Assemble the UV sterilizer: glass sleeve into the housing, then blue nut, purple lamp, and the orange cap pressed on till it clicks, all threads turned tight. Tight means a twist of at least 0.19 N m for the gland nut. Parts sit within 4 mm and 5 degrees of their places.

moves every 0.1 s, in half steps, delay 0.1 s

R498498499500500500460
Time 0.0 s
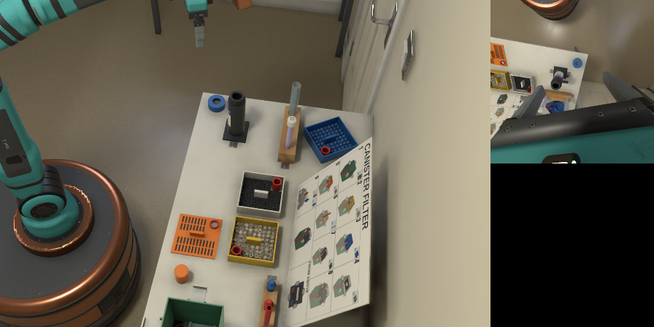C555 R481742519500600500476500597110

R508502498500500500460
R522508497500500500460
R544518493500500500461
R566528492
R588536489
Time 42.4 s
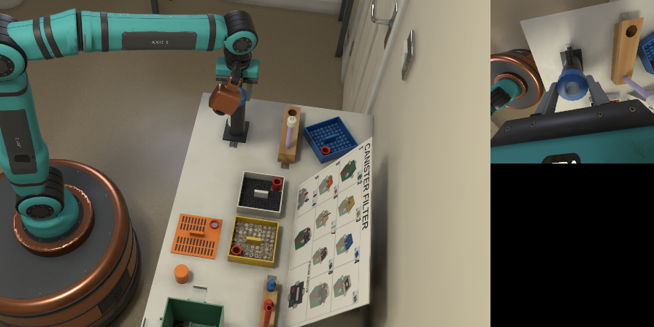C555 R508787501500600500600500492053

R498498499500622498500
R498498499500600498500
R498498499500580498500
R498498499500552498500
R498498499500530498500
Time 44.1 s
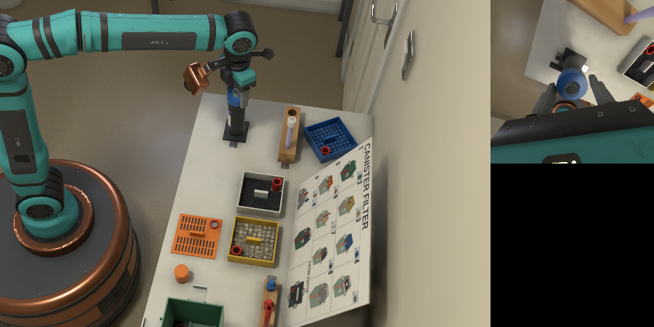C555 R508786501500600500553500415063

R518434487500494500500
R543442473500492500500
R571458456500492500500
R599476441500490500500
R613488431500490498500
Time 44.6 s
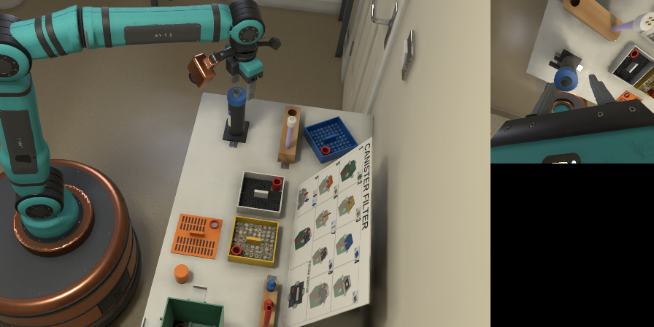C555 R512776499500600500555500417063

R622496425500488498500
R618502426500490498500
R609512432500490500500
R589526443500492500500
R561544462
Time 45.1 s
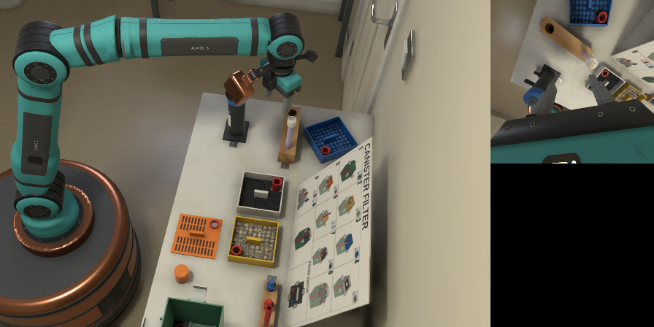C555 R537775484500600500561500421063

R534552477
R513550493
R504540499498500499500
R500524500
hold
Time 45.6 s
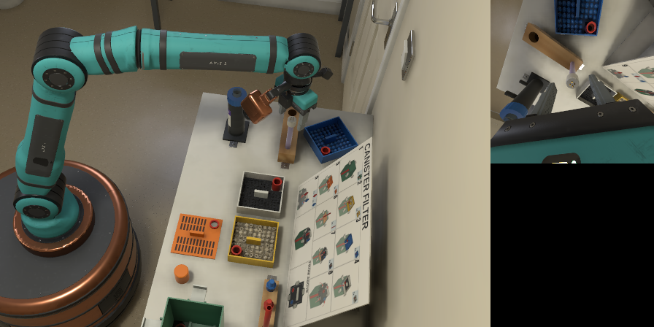C555 R545784479500600500563500423063

hold
hold
R498498500500500500460
R498498500500500500460
R498498500500500500463
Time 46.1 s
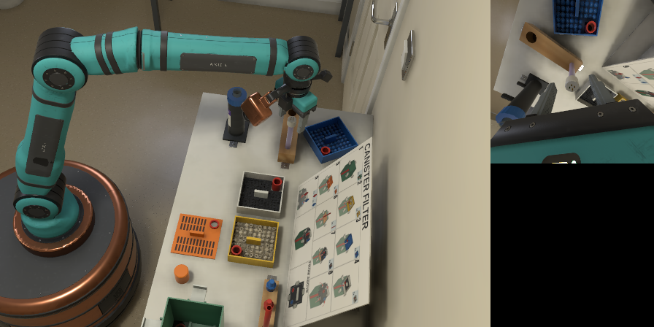C555 R545786479500600500563500423055

hold
R497496503
R497484503
R497464503500500500492
R498434500
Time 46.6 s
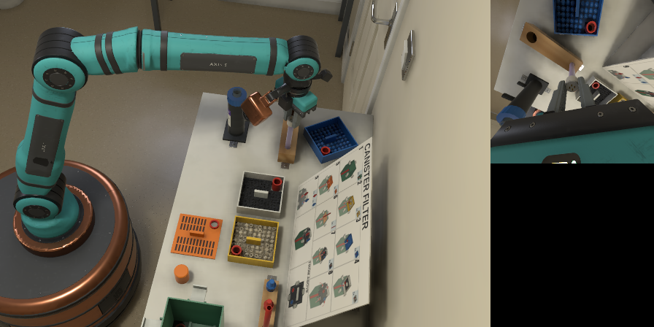C555 R545785479500600500563500423023

R498408500
R498382500
R498364500
R493352504
R483350508
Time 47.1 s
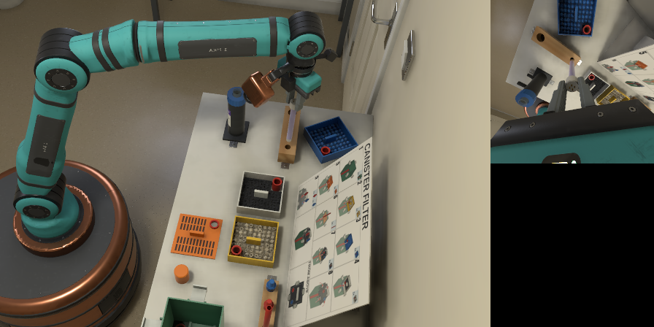C555 R545765479500600500563500423023

R464354521
R440366533
R415392550
R394422561
R379456571
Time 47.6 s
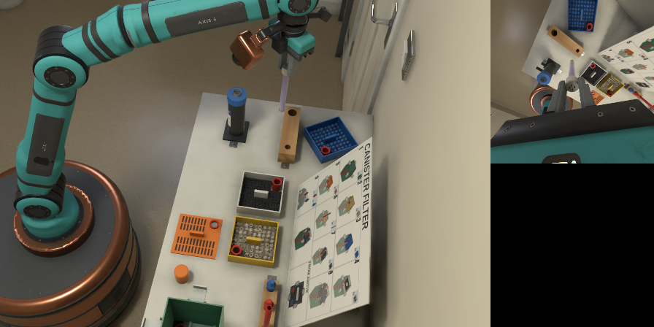C555 R538741483500600499563500423023

R373480577
R379496571
R394506563
R421514546
R446520530
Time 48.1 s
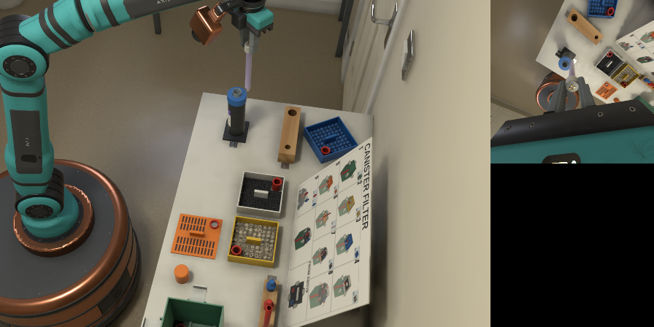C555 R515736497500600499563499423023

R469518516
hold
hold
hold
R498498500
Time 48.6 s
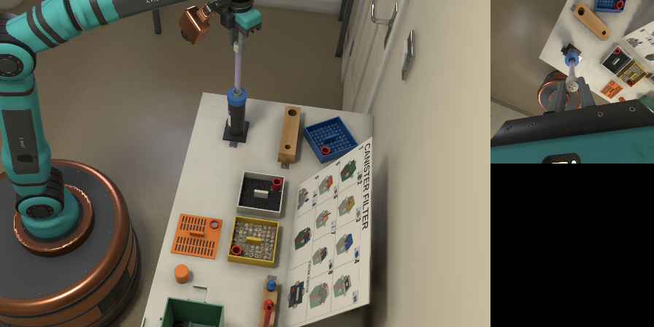C555 R508740501500600500563500423023

hold
R498502499
R497512497
R495524497
R495532497
R496544499
R498560500
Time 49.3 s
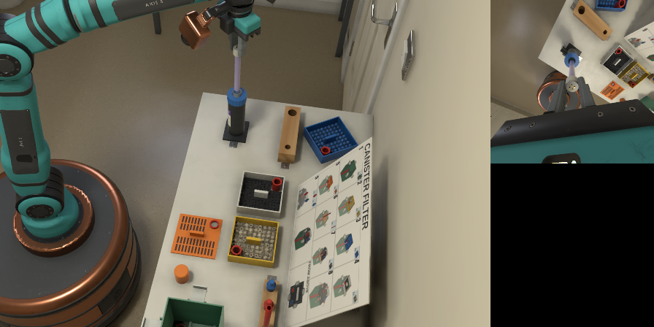C555 R508744501500600500563500423023

R498580500
R498596500
R498606500
R498612500
R498606500
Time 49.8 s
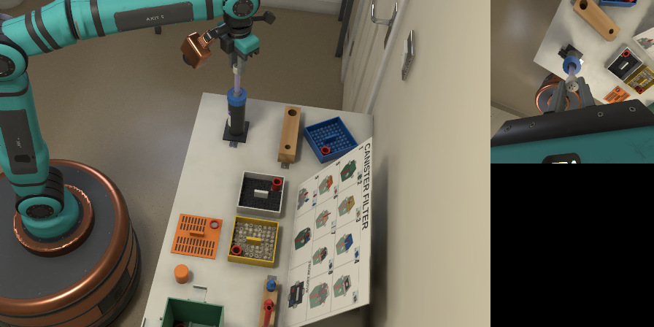C555 R508759501500600500563500423023

R498590500
R498568500
R498548500
R496532499
R498518499
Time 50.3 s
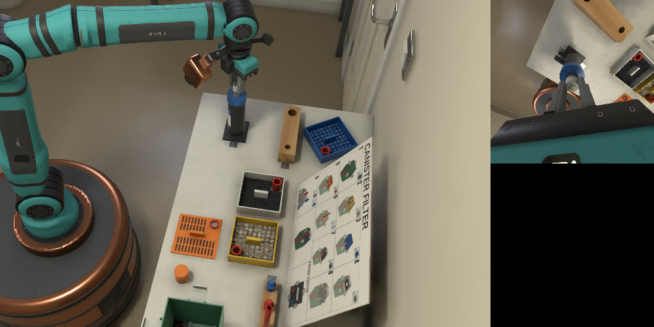C555 R508777501500600500563500423023

hold
hold
R498500500502500500531
hold
hold
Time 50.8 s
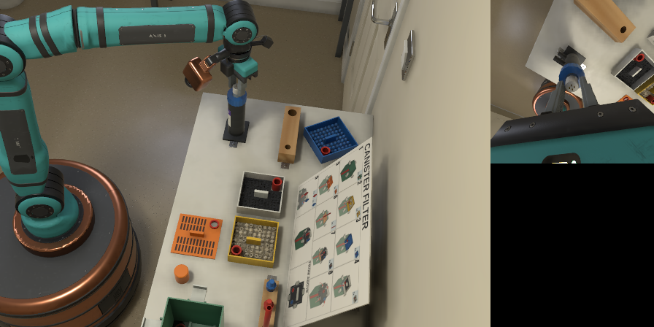C555 R508779501500600500563500423040

hold
hold
R498484499
R498466499
R496452491500502500500
R493448479
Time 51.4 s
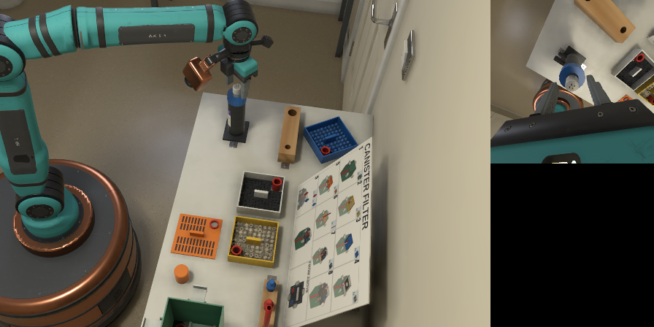C555 R508778501500600500563500423054

R486462452500504498500
R477480423500504500500
R468502397500506500500
R464520377500506500500
R461532367498508500500
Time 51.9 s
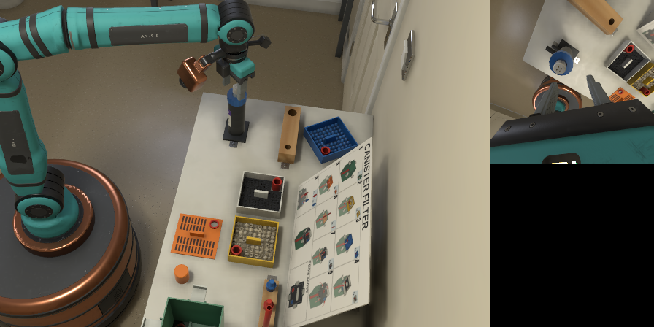C555 R505771491500600501561500421054

R458536362498508500500
R457538360498508500500
R457536360498508499500
R457538358498508499500
R459538360498508500500
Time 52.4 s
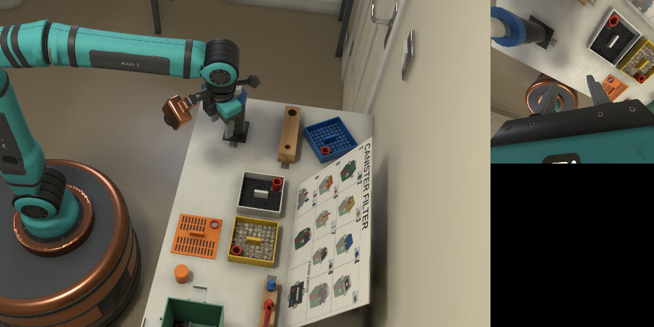C555 R498779464500600501557501418054

R459538360498508500500
R459538360
R457538360498506500500
R457538360498508500500
R457540360498508500500
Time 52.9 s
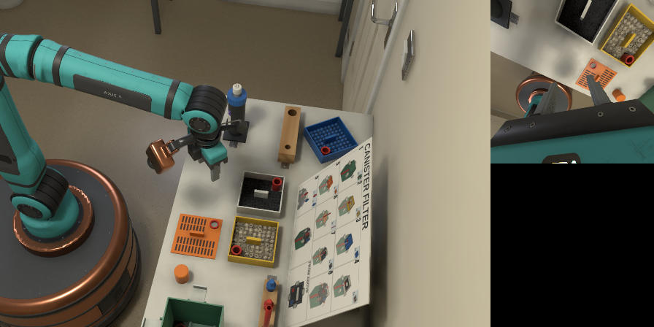C555 R490786436500600501553500415054

R459544360498508500500
R460548362498508500500
R460552364498508500500
R462560369498508500500
R461568376498508500500
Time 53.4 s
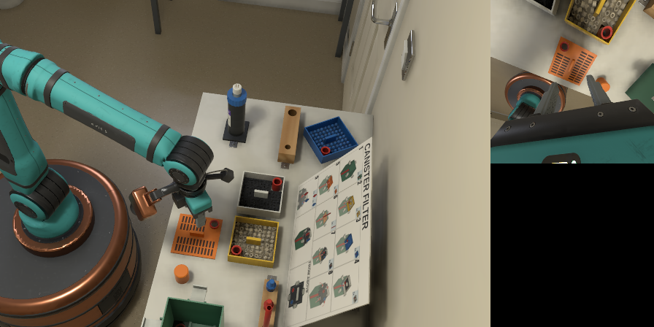C555 R482795409500600501549501413054

R466572389
R471568406
R478558429498502500500
R484544450
R490526469
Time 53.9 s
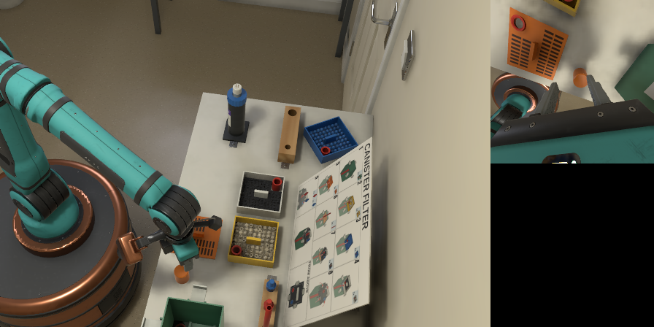C555 R477808389500600501546501411054

hold
hold
hold
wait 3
R496500501
R498504500
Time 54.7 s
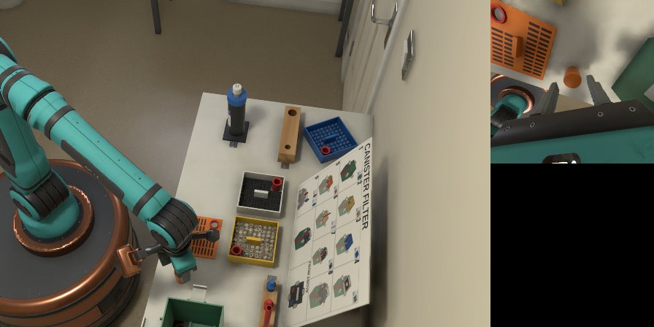C555 R475813384500600500545500411054

R498508500
R498510500
R498512500
R498512500
R498512500
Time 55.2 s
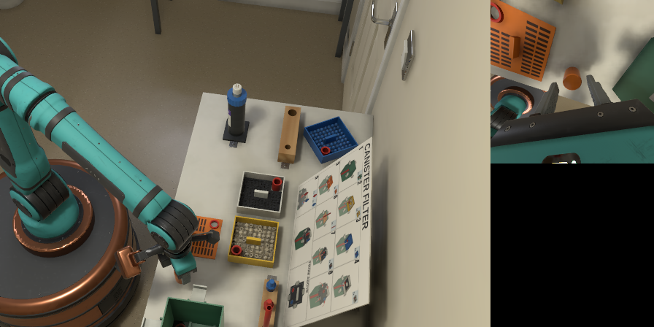C555 R475815384500600500545500411054

R498512500
R499510502
R499510502
R498510500
R498512500
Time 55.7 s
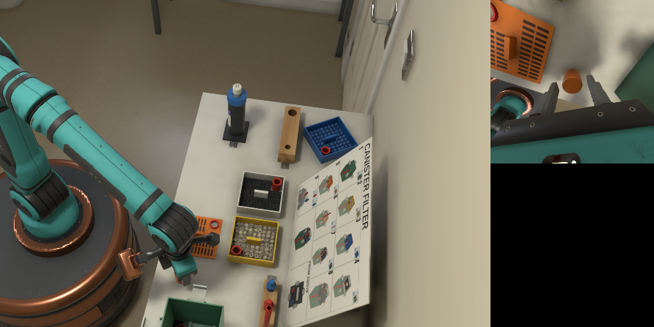C555 R475818384500600500545500411054

R498512500
R498512500
R498510500
hold
hold
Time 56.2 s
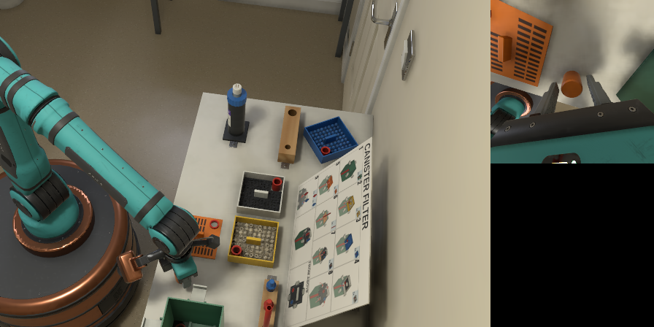C555 R475820384500600500545500411054

hold
hold
R498498500500500498470
hold
hold
hold
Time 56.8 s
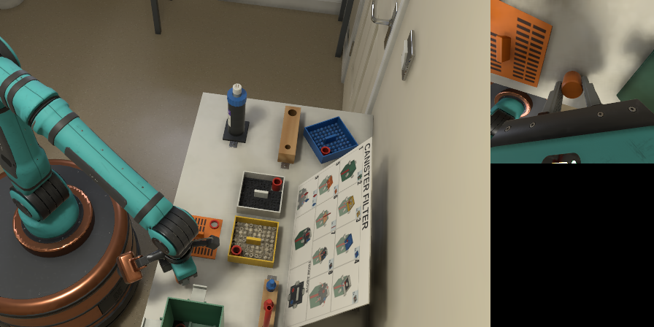C555 R475821383500600500545500411035

R499490502
R499476504
R501456512
R505438528
R510426551
R519418576
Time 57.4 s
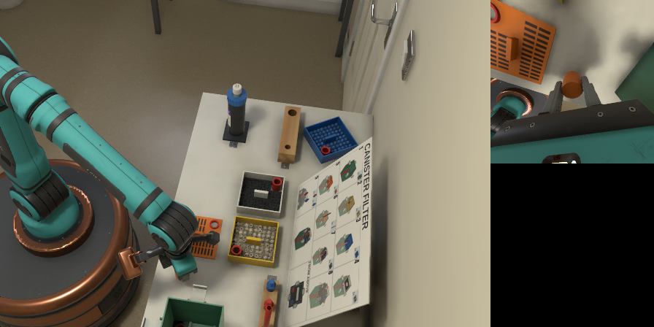C555 R476816385501600500545500411035

R524416599
R530418612
R532422620
R533430626
R534434630
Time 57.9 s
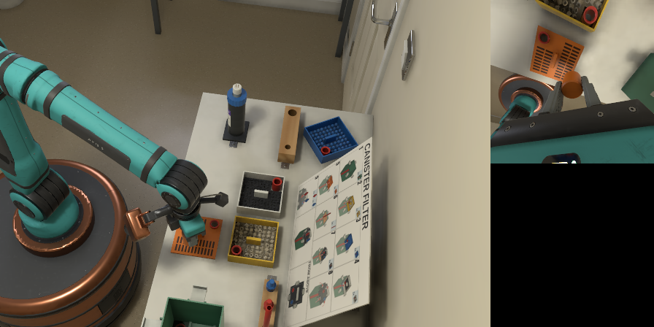C555 R481800403500600499545499411035

R534440632
R535444634
R535448635
R536450637502500500500
R536452637
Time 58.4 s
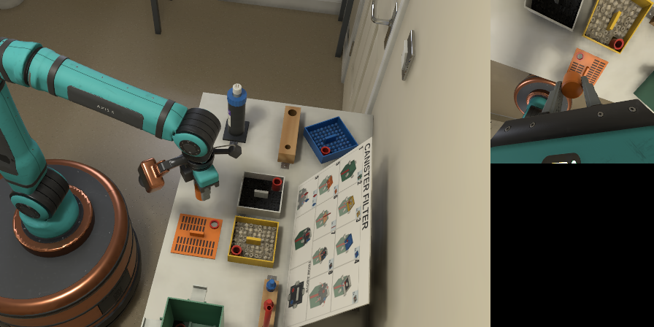C555 R487790426500600499545499411035

R536454637
R536454637
R536454637
R536454637
R536454637
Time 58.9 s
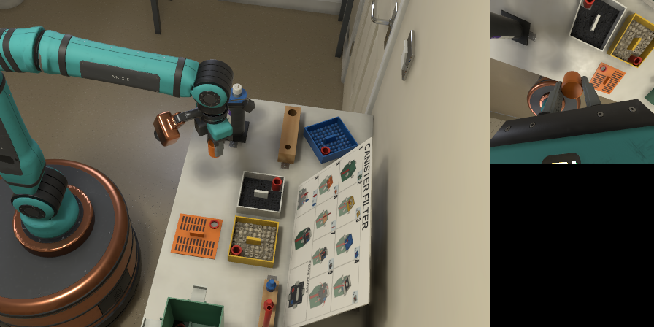C555 R495780455500600499545499411035

R536454637
R537454635
R537454635
R534458630
R531466618
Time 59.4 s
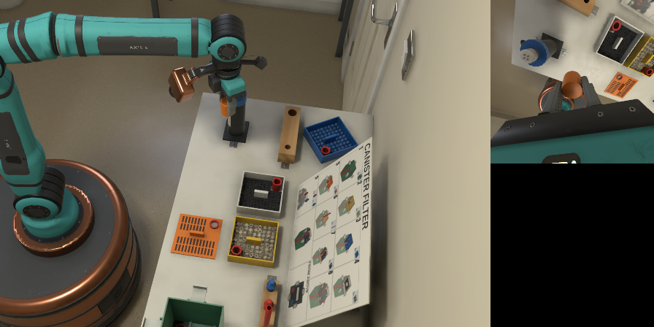C555 R503771482500600499545499411035

R526480599
R519496569
R511508545
R505510521
hold
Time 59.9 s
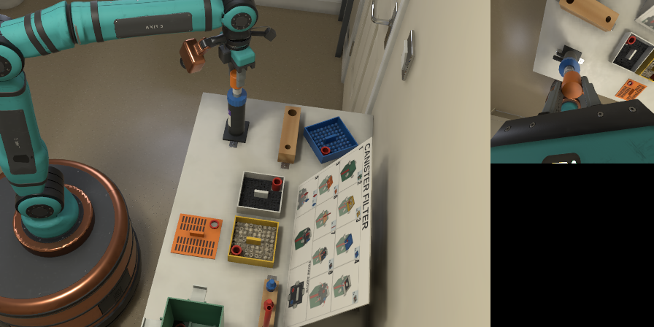C555 R508768500500600499545499411035

R499500502
hold
hold
R498508500
R498518499
R498526499
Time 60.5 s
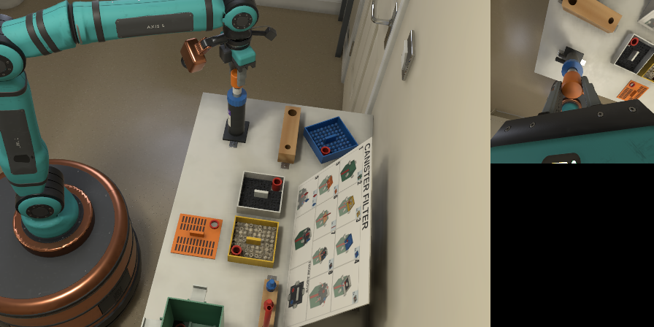C555 R508769501500600500545500411035

R498532499
R498538500
R498542500
R498540500
R498536499
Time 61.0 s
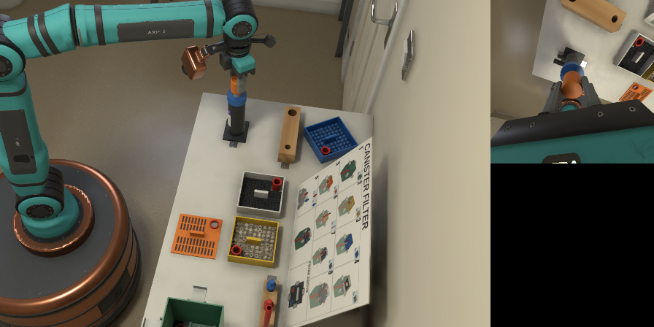C555 R508775501500600500545500411035

R498530499
R498526499
hold
hold
R498526500
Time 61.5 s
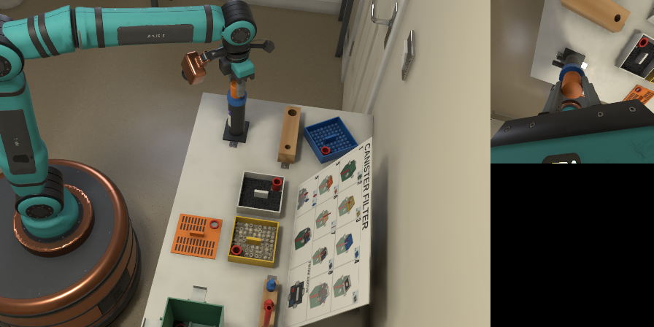C555 R508779501501600500545500411035

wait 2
R498516500
R498506500
R498498500
R498492500
hold
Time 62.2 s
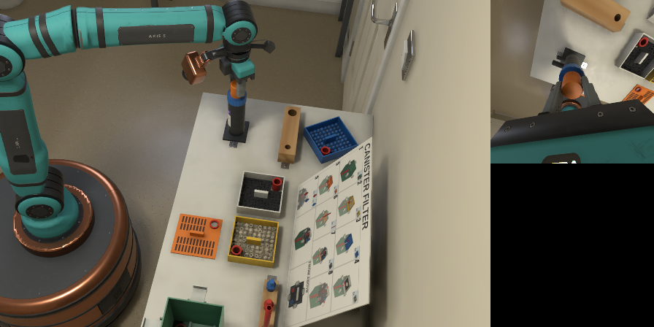C555 R508779501501600500545500411035

hold
hold
R498496500
hold
hold
hold
R498498500
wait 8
R498498500500500500529
hold
hold
hold
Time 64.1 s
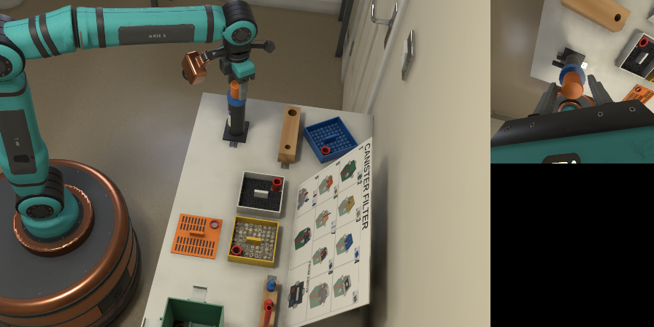C555 R508779501501600500545500411064

R498490499
R498472499
R498450499
R498428500
R498416500
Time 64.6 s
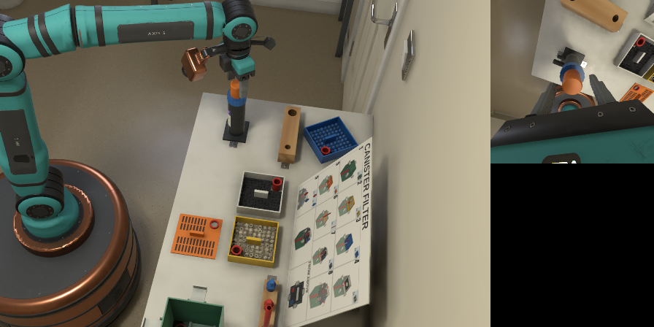C555 R508775501501600500545500411064

R498412500
R498420499
R498436499
R498456499
R498476500
